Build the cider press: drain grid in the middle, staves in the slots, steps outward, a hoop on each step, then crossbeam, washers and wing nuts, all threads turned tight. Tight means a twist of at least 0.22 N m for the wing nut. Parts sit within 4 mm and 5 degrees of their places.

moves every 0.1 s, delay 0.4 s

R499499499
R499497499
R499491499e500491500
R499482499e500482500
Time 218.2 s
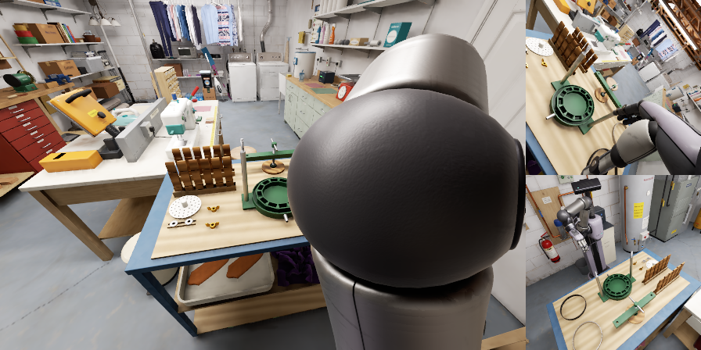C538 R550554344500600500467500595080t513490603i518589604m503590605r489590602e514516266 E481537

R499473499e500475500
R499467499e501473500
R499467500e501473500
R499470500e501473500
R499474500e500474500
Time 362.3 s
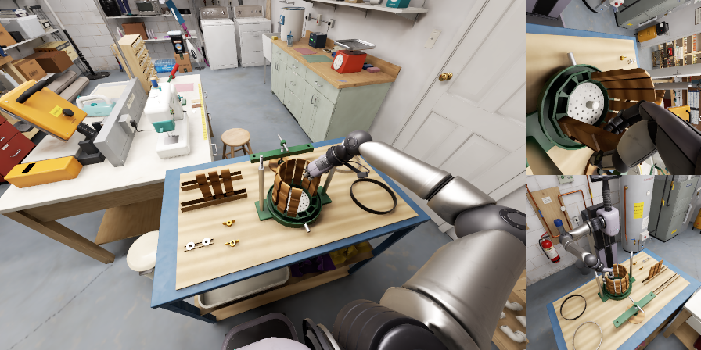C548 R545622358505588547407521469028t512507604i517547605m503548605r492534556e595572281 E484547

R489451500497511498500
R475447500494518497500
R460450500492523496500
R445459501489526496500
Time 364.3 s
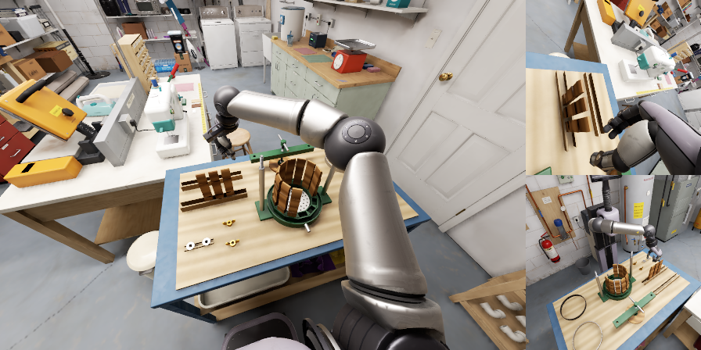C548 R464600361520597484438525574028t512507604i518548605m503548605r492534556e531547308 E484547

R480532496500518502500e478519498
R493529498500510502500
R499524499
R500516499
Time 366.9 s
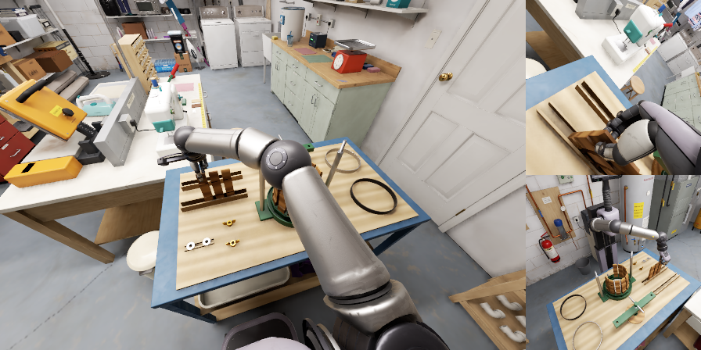C548 R443621358507597477474524593007t513520605i518540602m504540601r492534556e510557306 E484547

Rt500509499
hold
hold
hold
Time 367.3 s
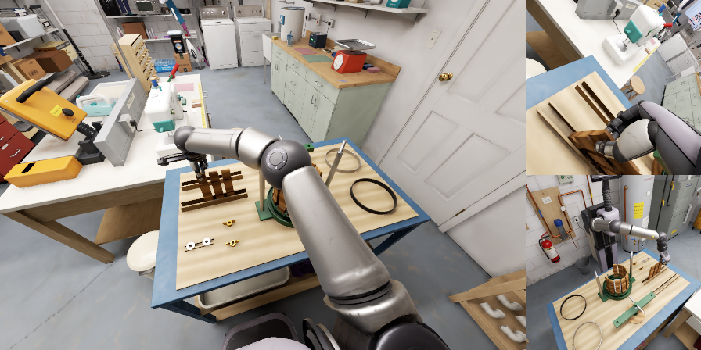C548 R443621358507597477474524593006t514521606i517540602m505539599r492534556e510557306 E484547

R500488499
R500475498
R501465492500498502500
R504462483499496504500
R510461469497495508500e538469500
R518461458495495510500
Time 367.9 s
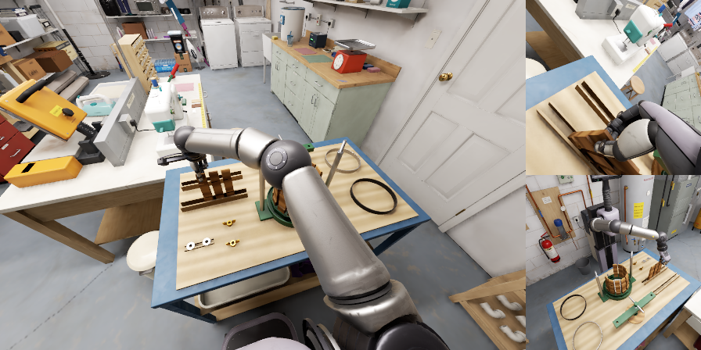C548 R443617358507597477474524593006t514521606i517539602m505539599r492534556e510556306 E484547

R529463451494493511500
R538466451494491509500
R546471454495487507500e571483491
R552476460496484505500e571494490
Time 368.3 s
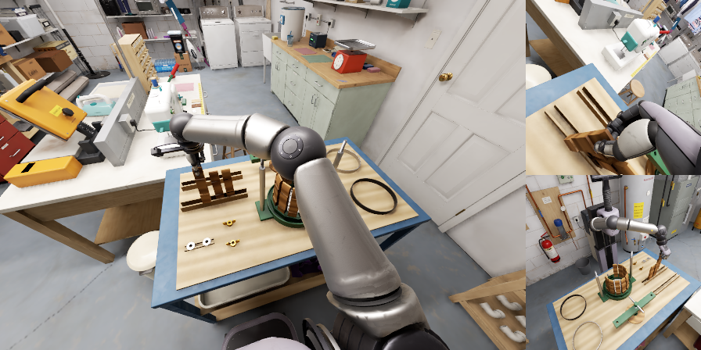C548 R445606351502597475468524592005t514521606i517539602m505538599r492534556e521545305 E484547

R558482466497482502500e571503489
R562485472498480500500e568509486
R564489476499479499500e564515484
R566491480500478498500e561520481
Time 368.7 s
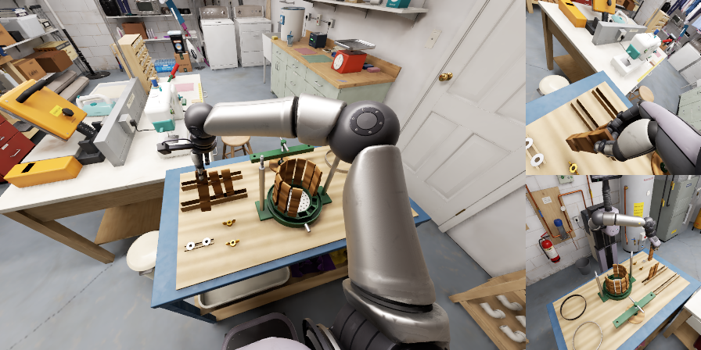C548 R458595335495595469455525586005t514521606i517539602m505538599r492534556e545538302 E484547

R567494485501478497500e557524479
R568496489501479496500
R568499493502479496500
R568501497503480496500
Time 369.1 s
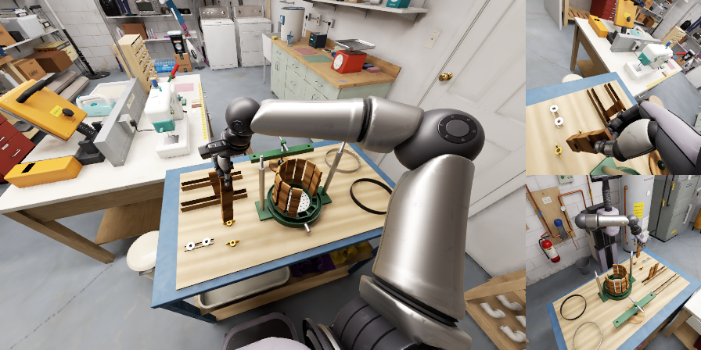C548 R482590325502595468434525571005t514521606i517539602m505538599r492534556e567542297 E484547

R569504502504481497500
R569506508505482497500
R567510515506484497500
R564513521506486497500
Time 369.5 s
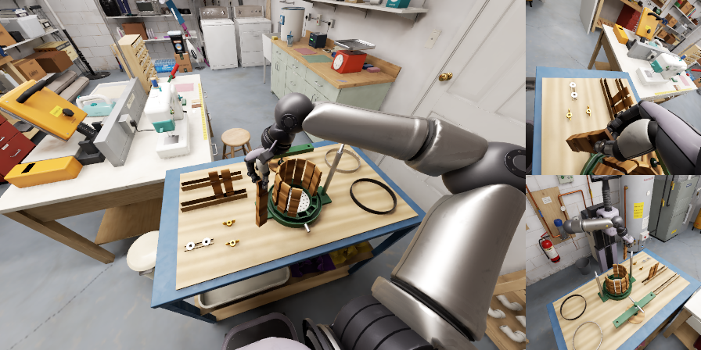C548 R506589322513595473420526553005t514521606i517539602m505538599r492534556e585551288 E484547

R559518528506487497500
R553523535506488498500
R540529540506489499500
R528533542505490499500
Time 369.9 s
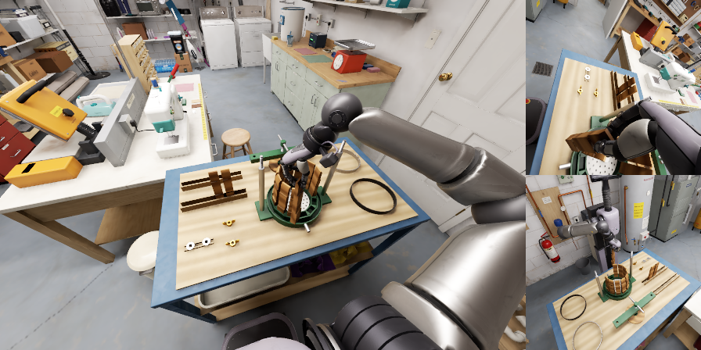C548 R527591326519596482412525540005t514521606i517539602m505538599r492534556e595562279 E484547

R513530537503492499500
R504524528
R499514516
hold
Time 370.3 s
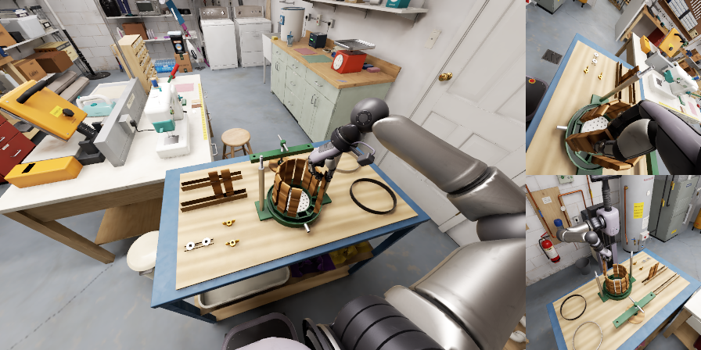C548 R544600338522597491407524529005t514521606i517539602m505538599r492534556e596566279 E484547

hold
hold
hold
hold
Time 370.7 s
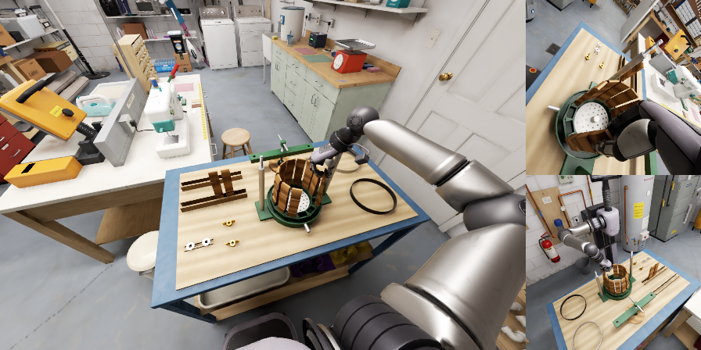C548 R547608348523597494406524524005t514521606i517539602m505538599r492534556e593564282 E484547

R498499500e500504501
hold
R498499500
hold
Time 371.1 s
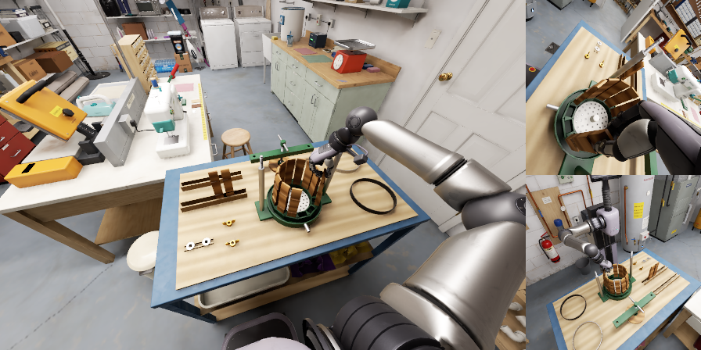C548 R547608348523597494406524524005t514521606i517539602m505538599r492534556e593564282 E484547

hold
R499499499500496501500
R499499500501493502500
R499499500501491502500
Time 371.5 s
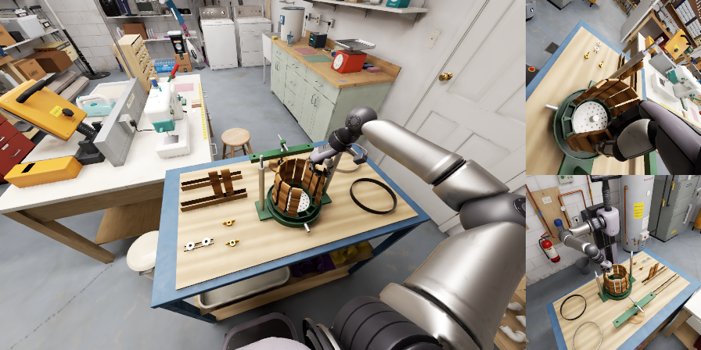C548 R546608348523597494406524524005t514521606i517539602m505538599r492534556e593565283 E484547

R499499500501490502500
R499499500500490502500
R499499501500491503500
R499500501500494502500
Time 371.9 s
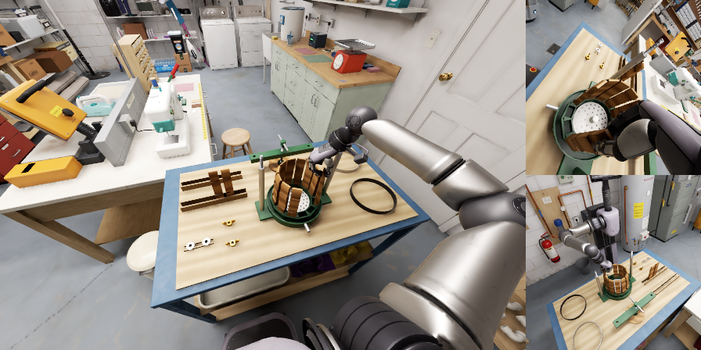C548 R546608348522598496404522518005t514521606i517539602m505538599r492534556e593565283 E484547

R499501500
R499503499
R499506499
R499510499
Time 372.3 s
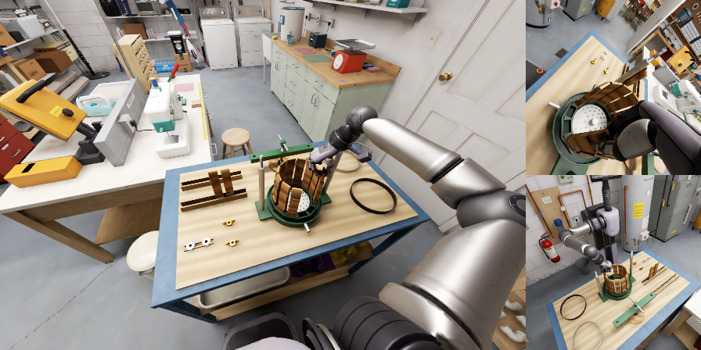C548 R546608349519598498402519509005t514521606i517539602m505538599r492534556e592565284 E484547

R498513499
R498515499
R499514499
R499510499
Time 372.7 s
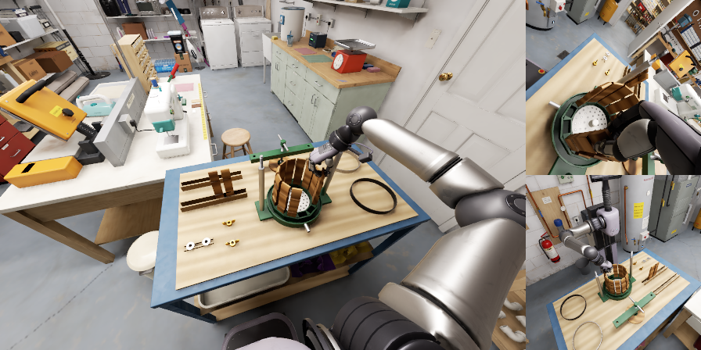C548 R546609349519598499402519507005t514521606i517539602m505538599r492534556e592565284 E484547

hold
hold
hold
Rt498494499i500507503m501506504
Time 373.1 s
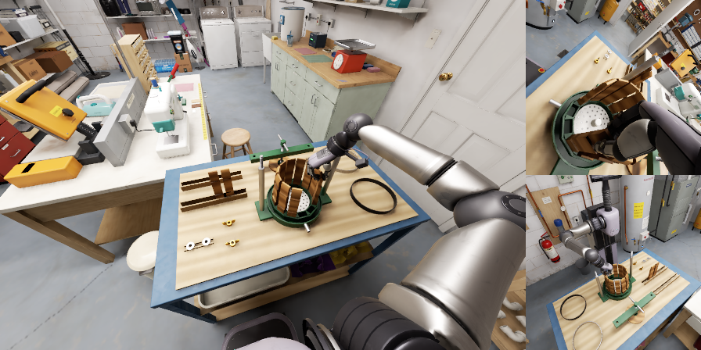C548 R546615349519598498402519507005t514521606i517539602m505538599r492534556e593566284 E484547

Rt498491499
Rt498487500i500507503m501506504
Rt498486499i500507502m500507503
Rt498488499i500503501m499505503
Rt498493499
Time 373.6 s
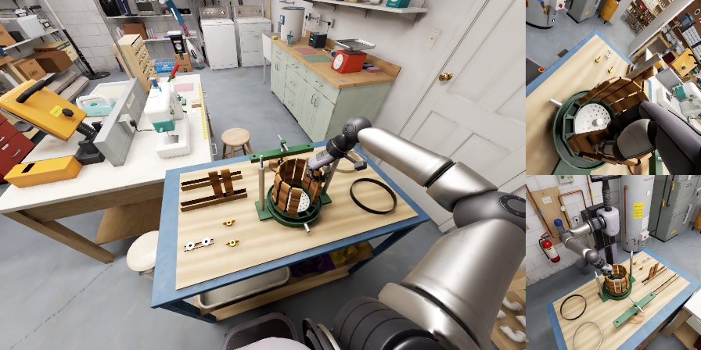C548 R546615349519598499402519507009t514519606i517542603m505540600r492534556e593566284 E484547

Rt499498500i500499500m499501501
Rt500502500m499500500
Rt500503500
Rt500503500
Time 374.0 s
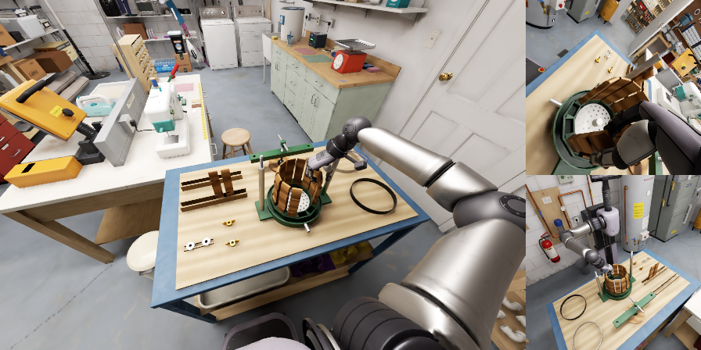C548 R546615349519598499402519507031t511504605i517549606m505548605r492534556e593566284 E484547

hold
Rt500502500
hold
hold
hold
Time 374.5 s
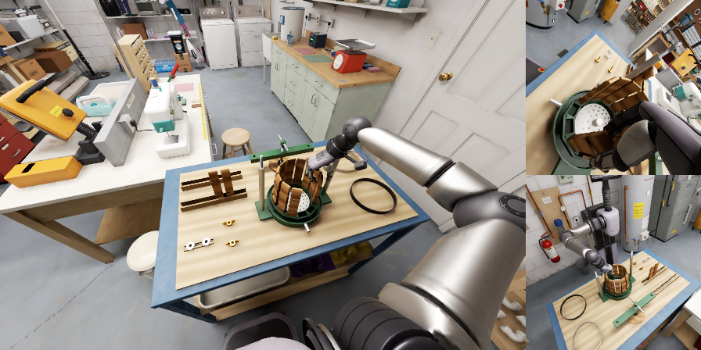C548 R546615349519598499402519507030t511505605i517548606m504548605r492534556e593566284 E484547

hold
hold
R499488500
R497477500
R487468502499505500500
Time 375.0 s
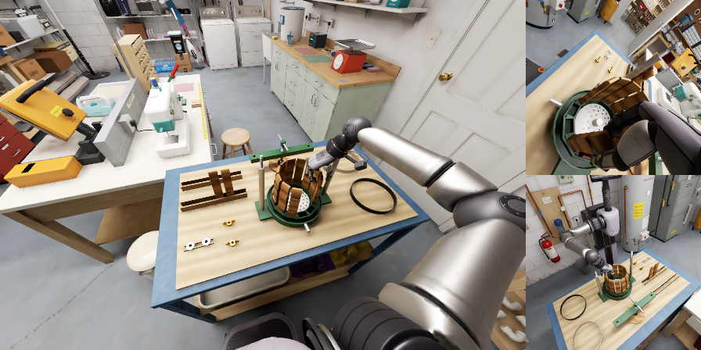C548 R546615349519598499402519507029t511507605i517548606m504548605r492534556e593566284 E484547

R474468504498510500500
R458469507497516500500
R446471509496520500500
R440474511495522500500
R438477511494524501500e467479524
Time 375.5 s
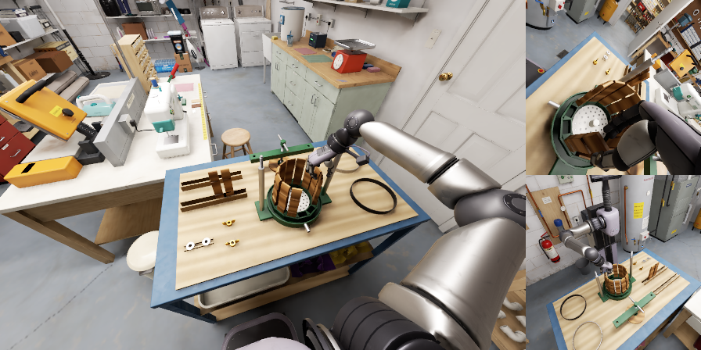C548 R544608349519598498402519510028t511507605i517548606m504548605r492534556e591563286 E484547

R437481511493525503500
R436485511493526505500
R436491511493526506500
R435498510494526505500
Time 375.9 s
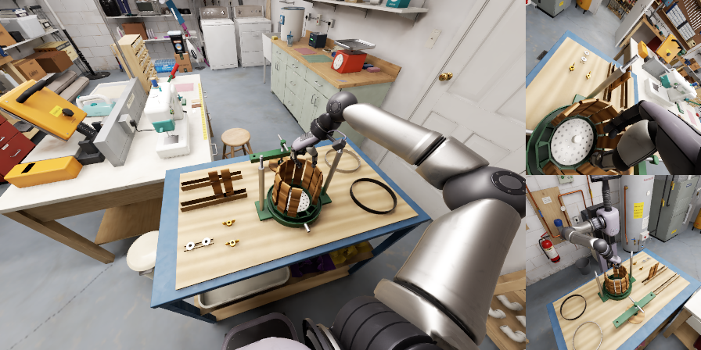C548 R526598352518598488407521531028t511507605i517548606m504548605r492534556e581555293 E484547

R435505508496525503500
R435510507499524501500e456490515
R435514506502523498500
R435517504503521496500
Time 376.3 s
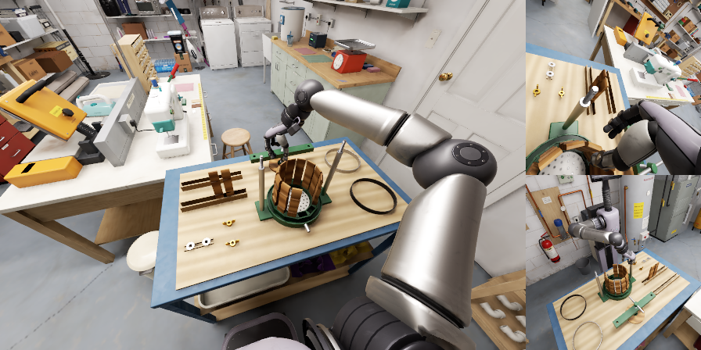C548 R504594356507597476420520556028t511507605i517548606m504548605r492534556e568549301 E484547

R436520504504520493500
R437524503504520491500
R442530503503520489500
R448534502503519490500e429516500
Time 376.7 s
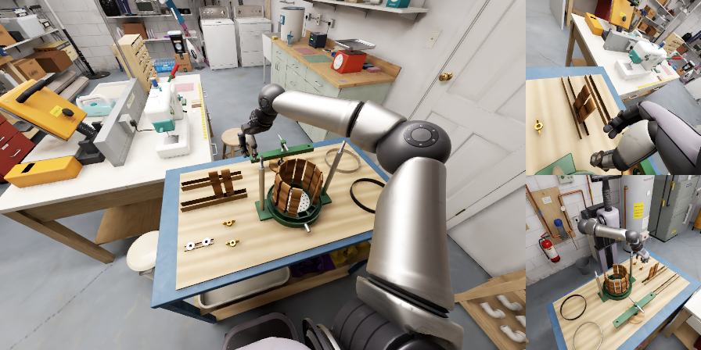C548 R481598359500596473439521576028t511507605i517548606m504548605r492534556e550545305 E484547

R464534501502515493500
R480531500502510496500
R494527500
R500523499
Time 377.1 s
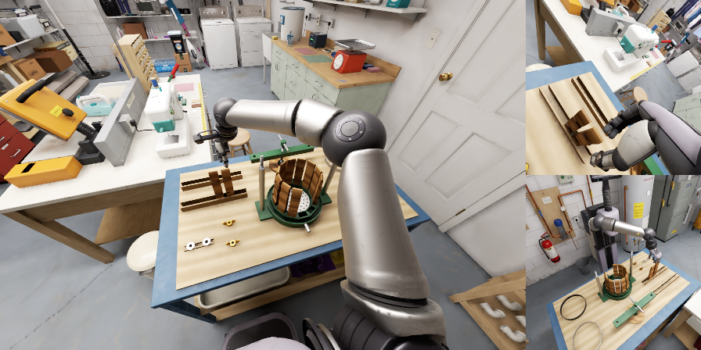C548 R461607361504597476461524589028t511507605i517548606m504548605r492534556e525546306 E484547

R500515499500500500500
R500507499
hold
hold
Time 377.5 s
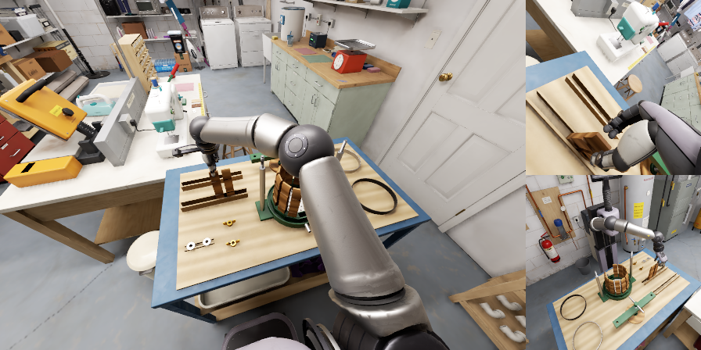C548 R454618361507597477473524593028t511507605i517548606m504548605r492534556e517551307 E484547

hold
hold
hold
R501499498
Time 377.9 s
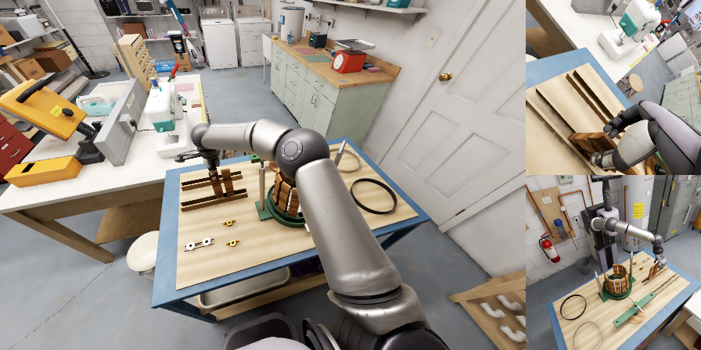C548 R454621361507597477473524593028t511507605i517548606m504548605r492534556e516552307 E484547

hold
hold
R500499499
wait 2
Rt502514500i500493498m500493497
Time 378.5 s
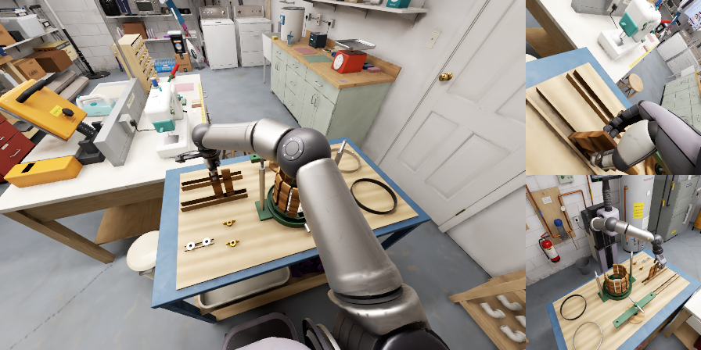C548 R454621361507597477473524593028t511507605i517548606m504548605r492534556e517552307 E484547

hold
Rt502513500m500493497
Rt501508500m500495497
Ri500499499
Rt501505499
Rt501507498i501500499m500497497
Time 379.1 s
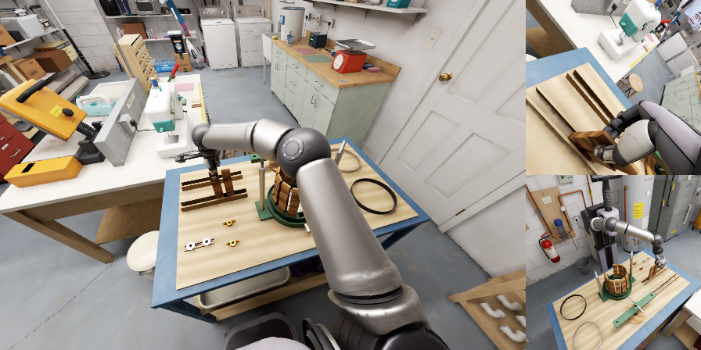C548 R454621361507597477473524593010t512519605i517542604m504542603r492534556e517552307 E484547

Ri501499499
Rt500507498i501498499m501496497
Ri500495498m501494496
Rt500506499i499495497
hold
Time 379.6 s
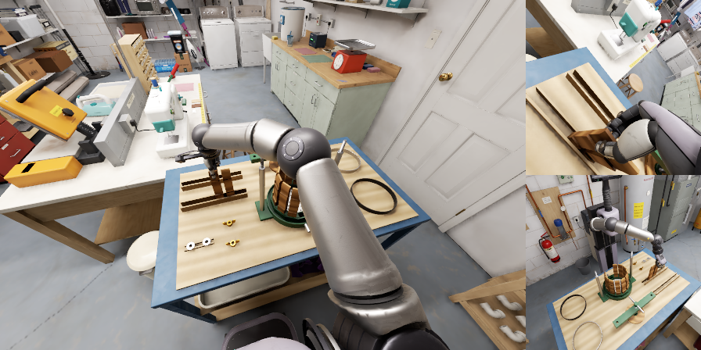C548 R454621361507597477473524593006t513522605i518542603m503540601r492534556e517552307 E484547

hold
R500487499
R500476498
R499467494500497502500
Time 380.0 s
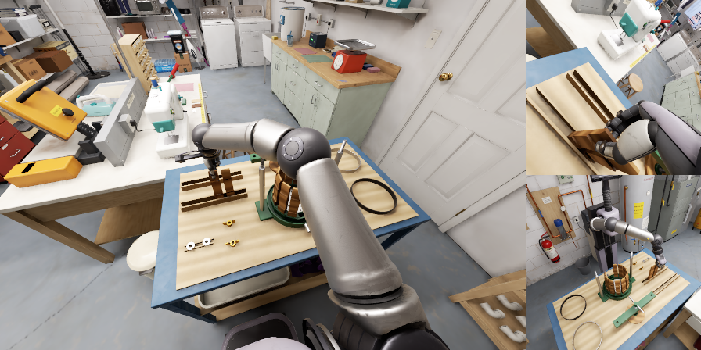C548 R454621361507597477473524593006t513521605i518540602m504539600r492534556e517552307 E484547

R500466487499493504500
R504465474496485509500e536481499
R510465462494480512500e552482500
R520467454493479512500e562484498
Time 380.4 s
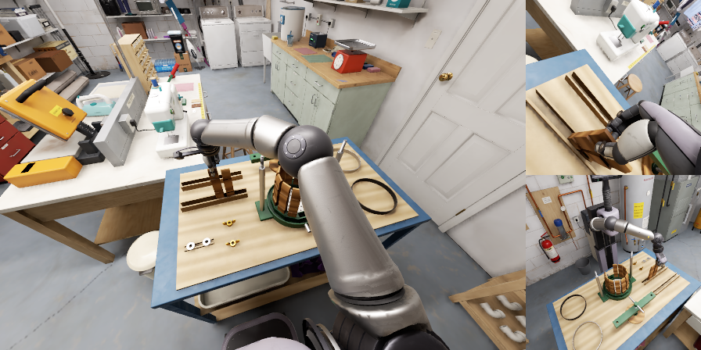C548 R454615361507597477473524593006t513520605i518539601m504538600r492534556e518549306 E484547

R530469452494482509500e563485493
R540473455495487505500
R547476459497491501500
R553480464498495498500
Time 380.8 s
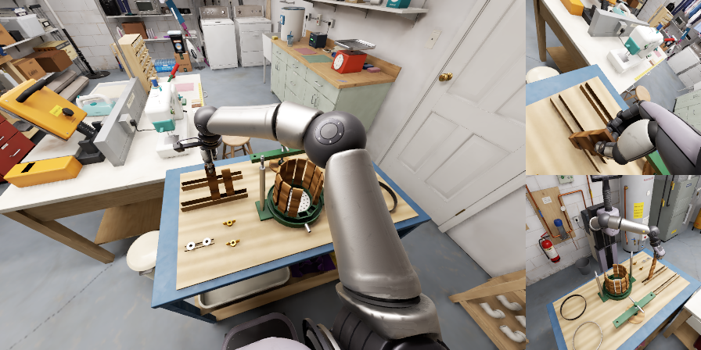C548 R457603350500596472452524584006t513520605i518539601m504538600r492534556e533542305 E484547

R557484468500497496500
R559487473501499495500e554499474
R561490477502500494500e553505473
R563492481502500493500e552511472
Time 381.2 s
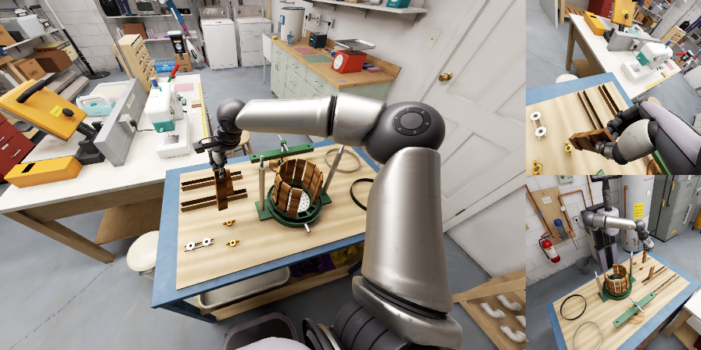C548 R472595336500595469441525576006t513520605i518539601m504538600r492534556e553537300 E484547

R564495484503500493500e551516471
R565498488503499494500e550524471
R565502492503498494500e548532472
R565506499504496495500
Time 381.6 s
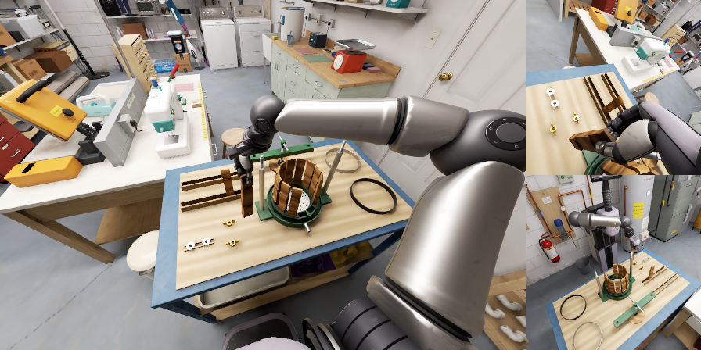C548 R493591328506596471442527577006t513520605i518539601m504538600r492534556e572538291 E484547

R563512506504494496500e539550477
R559519514504492497500e532554481
R555525522503491498500
R546531529502491499500
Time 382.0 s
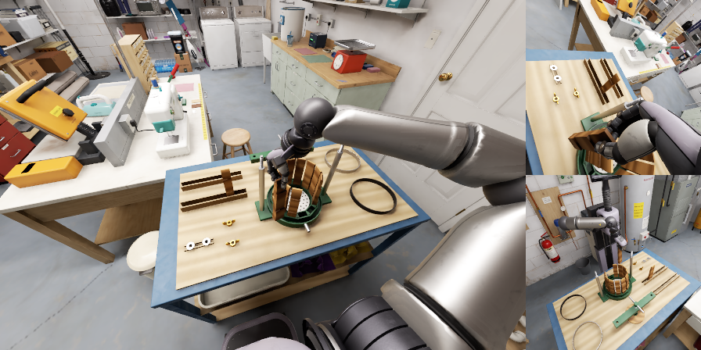C548 R515591325512596476441527577006t513520605i518539601m504538600r492534556e589548281 E484547

R535533532501491499500
R523530529501494499500
R513523523501496499500
R506513513
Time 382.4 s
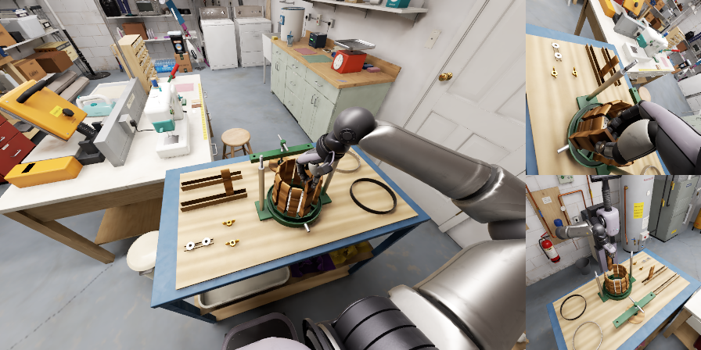C548 R535598332516597481434524571006t513520605i518539601m504538599r492534556e598564275 E484547

hold
R500501501
hold
hold
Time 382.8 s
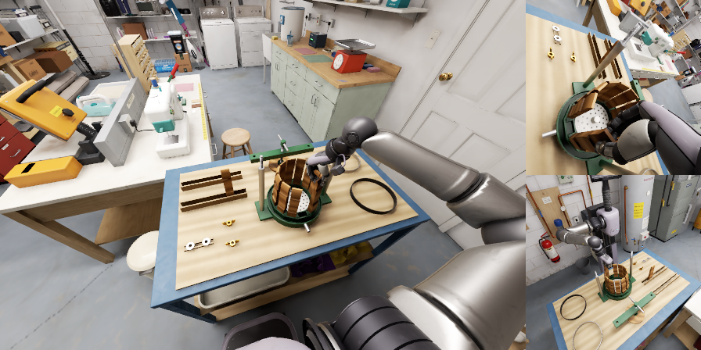C548 R542608341517597483430524567006t513520605i518539601m504538599r492534556e597566276 E484547

hold
hold
R498499499
R497499499
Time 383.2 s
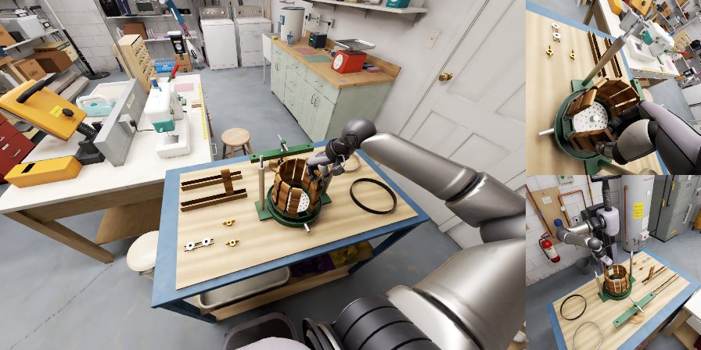C548 R542608341517597483430524567006t513520605i518539601m504538599r492534556e597566276 E484547

hold
hold
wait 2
R500500501500497501500
R501500502500494501500
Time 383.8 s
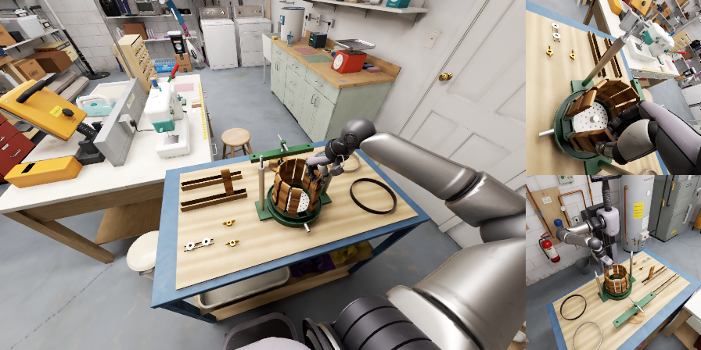C548 R541608341517597483430524567006t513520605i518539601m504538599r492534556e597565276 E484547

R501501503499491502500
R501501502499490501500
R500502501499493501500
R500502500
R499504500
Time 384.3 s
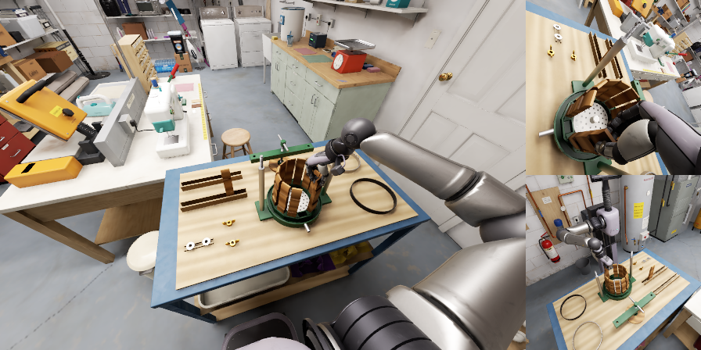C548 R542608342517597484427524564006t513520605i518539601m504538599r492534556e597565277 E484547

R499506499
R499510499
R499513499
R499515500
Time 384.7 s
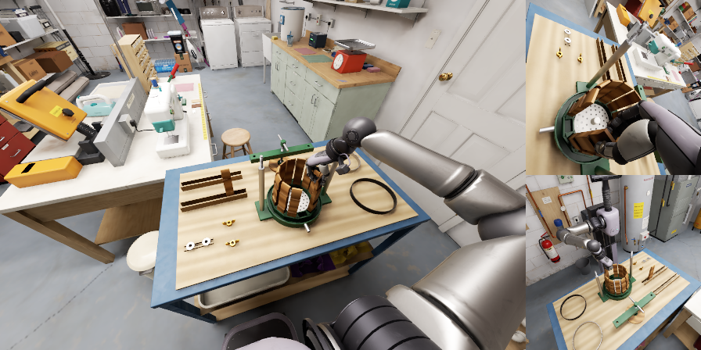C548 R542609342517597484422523558006t513520605i518539601m504538599r492534556e597565277 E484547

R499515500
R499510500
hold
hold
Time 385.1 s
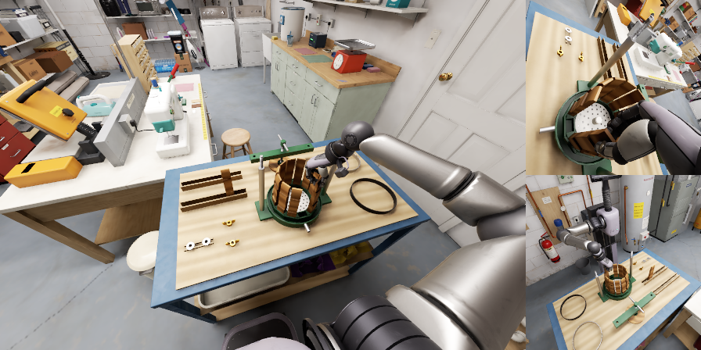C548 R542613342517597484422523558006t513520605i518539601m504538599r492534556e597566277 E484547

hold
Rt497486500i500507503m500506504
hold
Rt498486500i500507503
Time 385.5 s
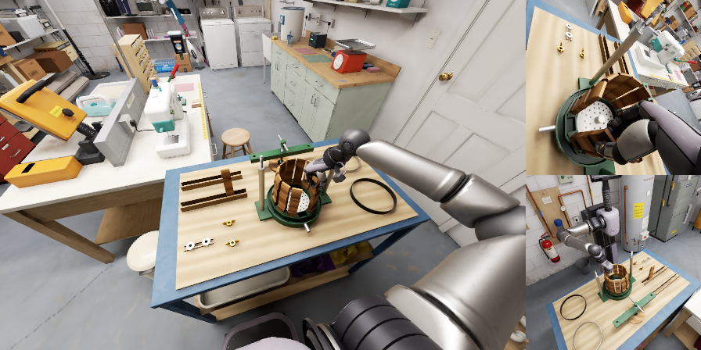C548 R542616342517597484422523558006t513520605i518539601m504538599r492534556e597566277 E484547

Rt498488499i500505502m500507504
Rt499495499i500502501
Rt500499500m499504502
Rt500502500m499501500
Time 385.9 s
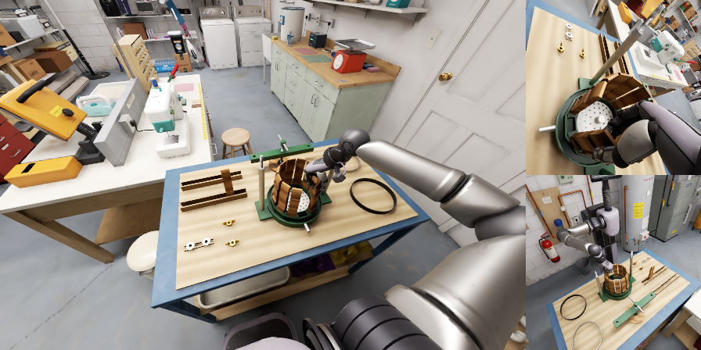C548 R542616342517597484422523558023t511508605i518546604m504543603r492534556e597566277 E484547

Rt500503500
hold
Rt500502500
hold
hold
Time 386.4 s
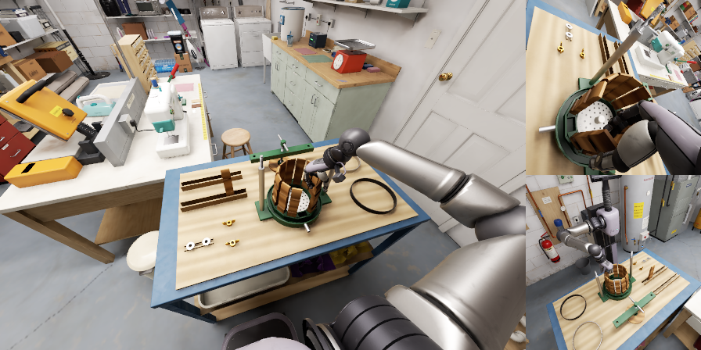C548 R542616342517597484422523558029t510506605i518548605m503548605r492534556e597566277 E484547

R499488499
R497477500
R488470505500504499500
R476471510501507498500
R461475517501508498500
R449478521501507498500
R442481524500507498500
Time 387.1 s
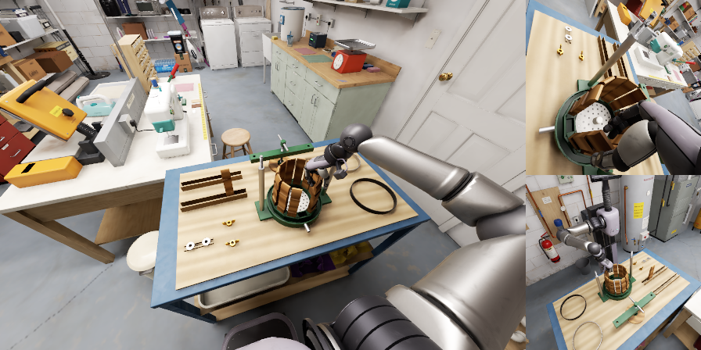C548 R541611343517597484423523559028t510507605i518548605m503548605r492534556e596564278 E484547

R439483524499507498500e449468535
R438484524499510498500e446474533
R438484522499514499500
R437487520499519500500
